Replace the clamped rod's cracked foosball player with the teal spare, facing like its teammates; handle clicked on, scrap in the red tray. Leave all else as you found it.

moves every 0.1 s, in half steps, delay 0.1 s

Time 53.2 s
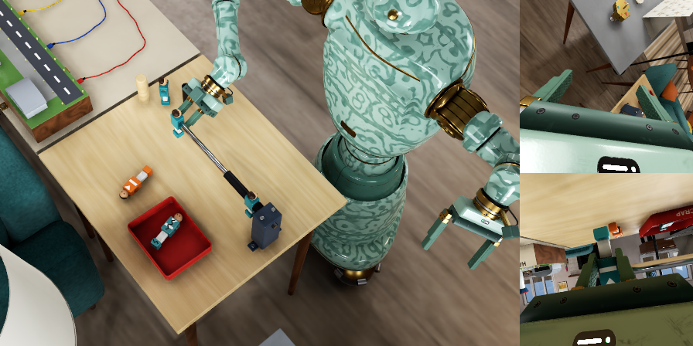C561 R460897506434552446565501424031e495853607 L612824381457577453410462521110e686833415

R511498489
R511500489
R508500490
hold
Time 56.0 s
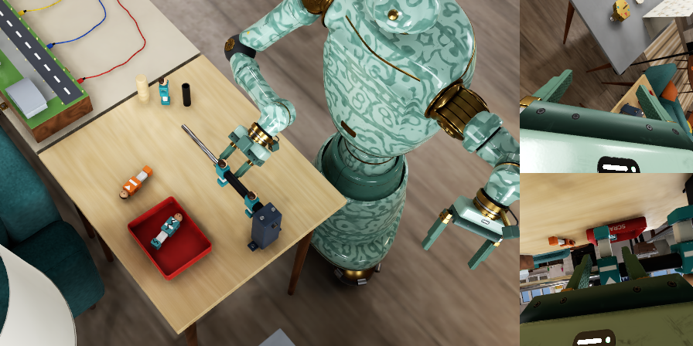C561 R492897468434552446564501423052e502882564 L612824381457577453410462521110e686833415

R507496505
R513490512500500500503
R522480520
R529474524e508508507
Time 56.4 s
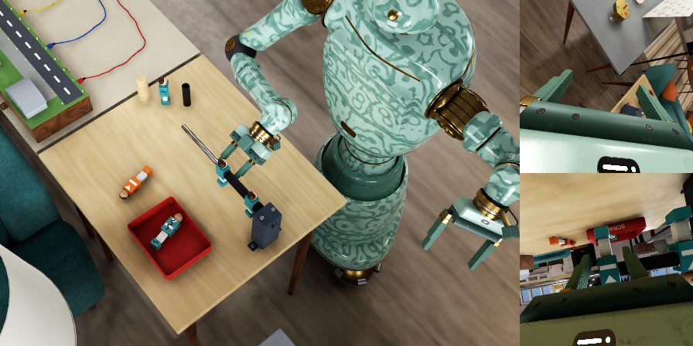C561 R493896469434552446564501423055e503883564 L612824381457577453410462521110e686833415

R526478521
R517486516
R508494507
hold
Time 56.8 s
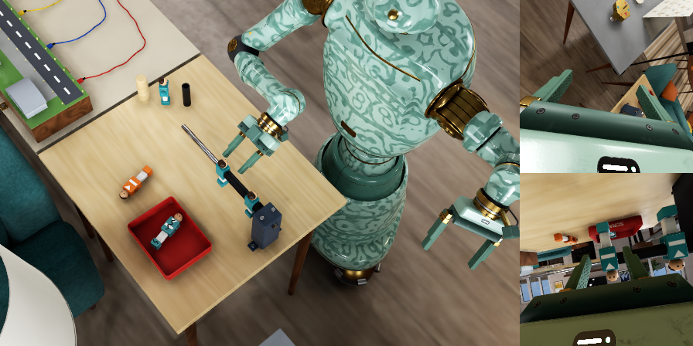C561 R498891473434552446564501423055e505884565 L612824381457577453410462521110e686833415

hold
R502498501e516514502
R503498499e550540505
R503498499498498499500e576554504
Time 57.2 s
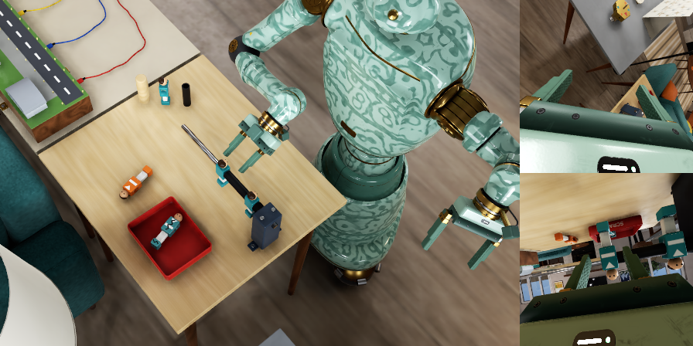C561 R498891474434552446564501423055e506886566 L612824381457577453410462521110e686833415

Re587556503
R500498500e594550497
Re600542488
R501496498e604534483
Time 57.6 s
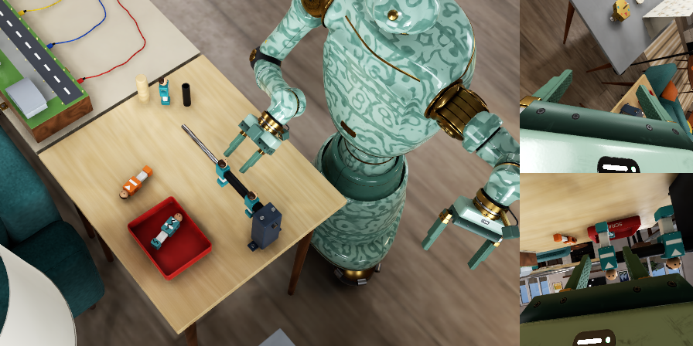C561 R498891474435553445565501424055e524897566 L612824381457577453410462521110e686834415

Re608528478
Re605520475
R499498502499502502500e572510481
R500498500e530504495
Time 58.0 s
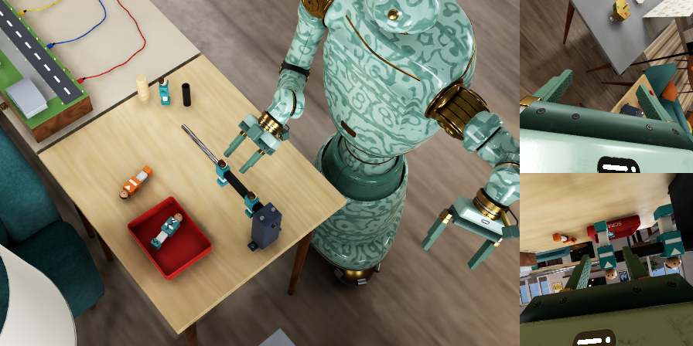C561 R498891474435553446565501424055e546903561 L612824381457577453410462521110e686833415

Re506502500
hold
hold
R499500508506494502500
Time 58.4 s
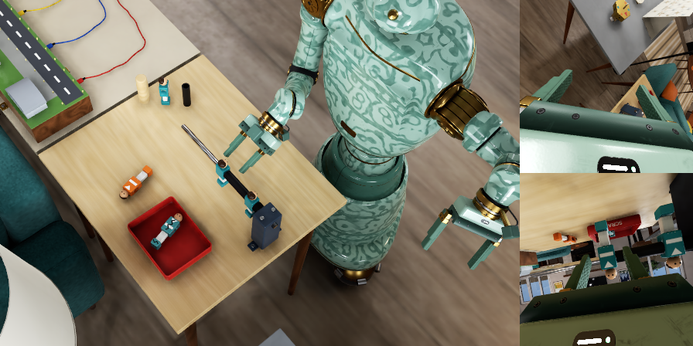C561 R498891474434552446564501423055e550903560 L612824381457577453410462521110e686833415

R495504517515490506500
R490508530529482509500
R486510542538476513500
R483512549543472515500
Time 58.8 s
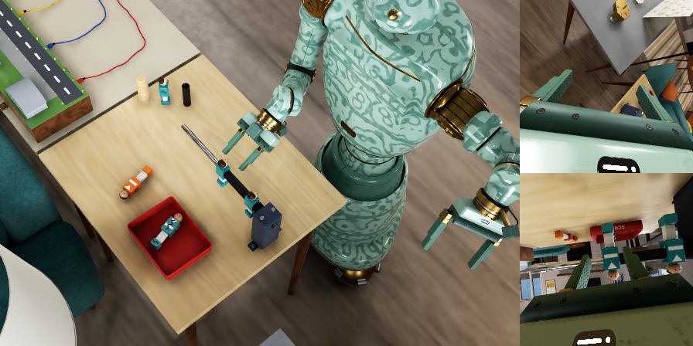C561 R497892477436556447569512429055e547903563 L612824381457577453410462521110e686833415

R482514551547470517497
R481514553548470515500
R481512553548470515500e460490529
R481512553547470517500e460488531
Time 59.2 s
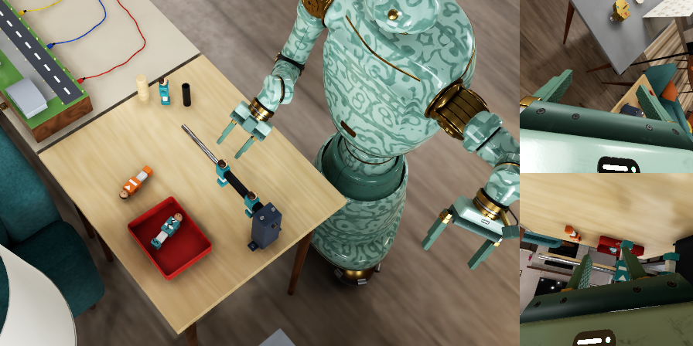C561 R494895488440566454580541455052e539902569 L612824381457577453410462521110e686833415

R481512553547472517500e462488530
R481512553548472515500
R481512553548470515497
R481512553547470517500
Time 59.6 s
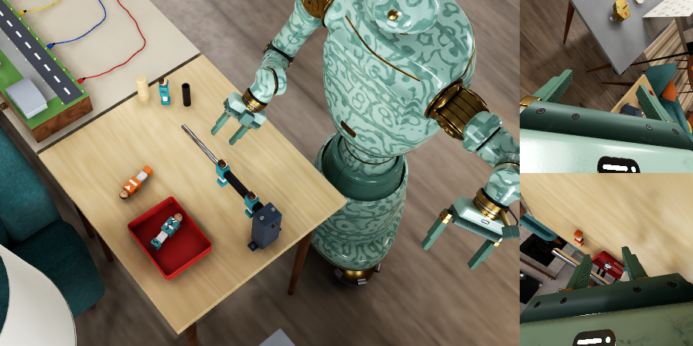C561 R489898499441573465580560492052e531899576 L612824381457577453410462521110e686834415

R481510553547470517500
R481510553548470515500
R479510552548472515500
R479510552547472517500
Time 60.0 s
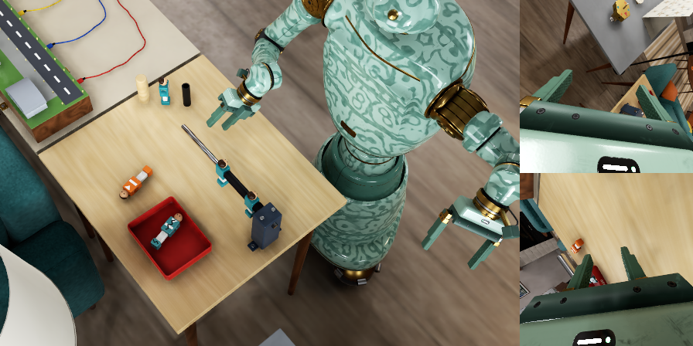C561 R485900510439576478569565532049e524895584 L612824381457577453410462521110e686834415

R479508552545470516500
R481508553548470515500
R478508554548470515500
R478508554547470517500
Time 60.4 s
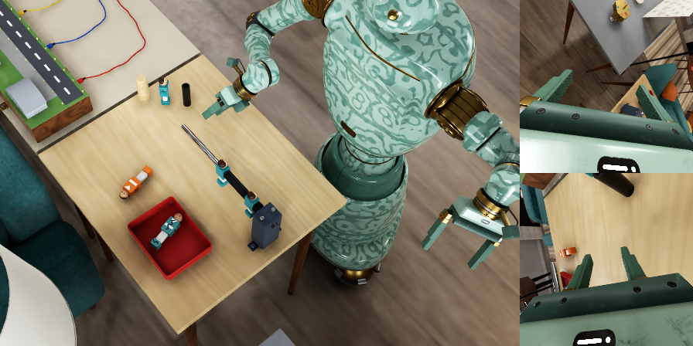C561 R481902521434574490551554567049e517888594 L612824381457577453410462521110e686834415

R479508552547470517500
R479508552547472517500
R477506551545472516500
R478506549546472514500
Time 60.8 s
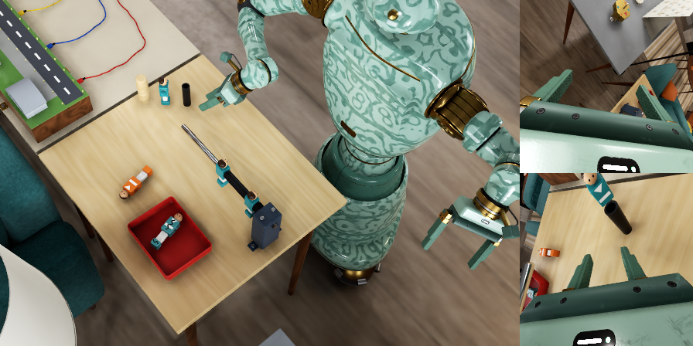C561 R476903533426567499527531591049e510877604 L612824381457577453410462521110e686834415

R481506546542472513500
R486504535532480511500
R491502522520488508500
R496500509509494504500
